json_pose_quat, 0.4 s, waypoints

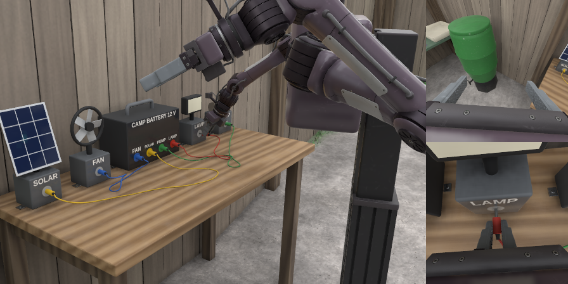R 546 -628 56, 50 -17 -85, -32 -95 0, 15. L 305 509 496, 82 28 -50, 25 -96 -13, 110. Base. Camera 8 1209 635, 25 -92 -31, -96 -27 2
{"right": {"position": [0.546, -0.628, 0.056], "rotation": [0.045, 0.948, -0.157, 0.274], "gripper": 0.015}, "left": {"position": [0.305, 0.509, 0.496], "rotation": [0.121, -0.862, -0.076, -0.487], "gripper": 0.110}, "base": [0.000, 0.000, 0.000]}

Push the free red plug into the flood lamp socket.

{"right": {"position": [0.572, -0.637, 0.059], "rotation": [0.049, 0.943, -0.158, 0.289], "gripper": 0.000}, "left": {"position": [0.307, 0.507, 0.496], "rotation": [0.121, -0.862, -0.076, -0.486]}, "base": [0.000, 0.000, 0.002]}
